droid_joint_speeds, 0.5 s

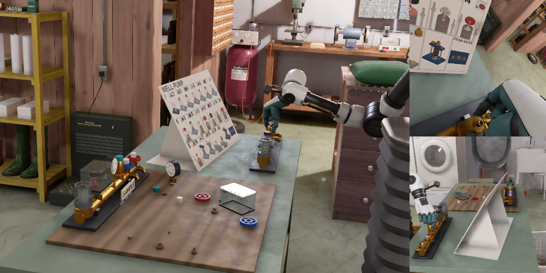R joints 16 26 92 -2 -84 50, 487 -467 968, 0 1 -100, 61 -79 -1, 10, tips 13 30 124, 16 64 125, 6 45 63, -11 43 56, -22 42 51. Torso joints 446. Base. Camera 384 1463 1482, 17 -94 -28, -98 -19 4

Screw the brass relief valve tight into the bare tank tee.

[-0.10, 0.12, 0.09, 0.27, 0.16, -0.25, 1.00, 0.004, 0.003, -0.001, 0.000, 0.002, 0.002, 0.000, 0.000, 0.000, 0.000, 0.000, 0.000, 0.000, 0.000, 0.000, 0.000, 0.000, 0.000, 0.000]
